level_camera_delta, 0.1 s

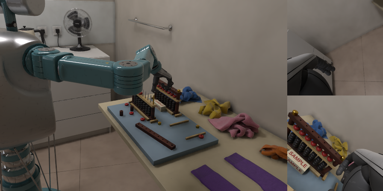R 103 419 994, 0 100 0, 88 0 48, 21, tips 16 22 107, 17 72 108, 6 43 74. L -641 561 1307, -8 99 -11, -60 -14 -79, 96, tips 15 12 123, 21 -106 124, 4 -106 125. Base. Camera 1385, 2 40 92, 100 -4 0

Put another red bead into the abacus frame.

R542512462500500500501t500500500i500499500m500500500 L500500500
